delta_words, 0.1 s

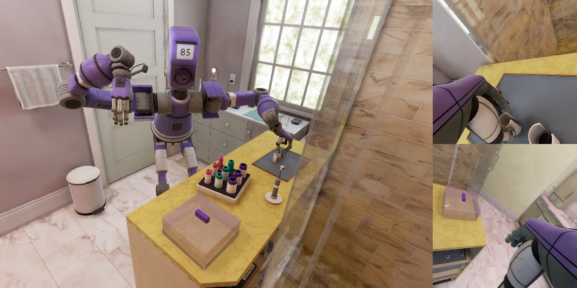R -314 332 807, 0 100 0, 17 0 -99, 96, tips 15 -12 123, 21 106 124, 4 106 125, -13 107 122. L 411 579 1071, 0 100 0, -99 0 -13, 18, tips 15 -30 124, 24 -62 125, 6 -63 124, -10 -40 63. Base. Camera 621, 4 47 88, 100 -8 0

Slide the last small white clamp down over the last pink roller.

R right 0 L left 4 up 19 near 3 cw 1 close 15t501485496i499508498m501506498r500500498
